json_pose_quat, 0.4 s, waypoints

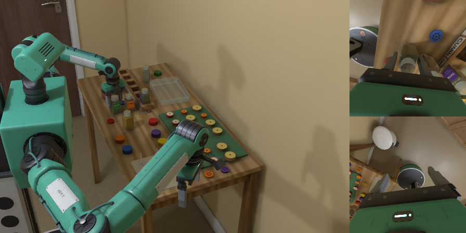R 502 -401 285, 0 0 -100, -56 -83 0, 110. L 338 515 59, -1 0 -100, 92 40 -1, 57. Base. Camera 263 -1279 1154, 18 81 -55, 98 -21 1
{"right": {"position": [0.502, -0.401, 0.285], "rotation": [0.001, -0.957, 0.291, 0.002], "gripper": 0.110}, "left": {"position": [0.338, 0.515, 0.059], "rotation": [0.004, -0.546, -0.838, 0.003], "gripper": 0.057}, "base": [0.000, 0.000, 0.000]}

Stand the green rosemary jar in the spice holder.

{"right": {"rotation": [0.002, -0.957, 0.291, 0.002]}, "left": {"position": [0.338, 0.515, 0.058], "rotation": [0.004, -0.550, -0.835, 0.002], "gripper": 0.032}}
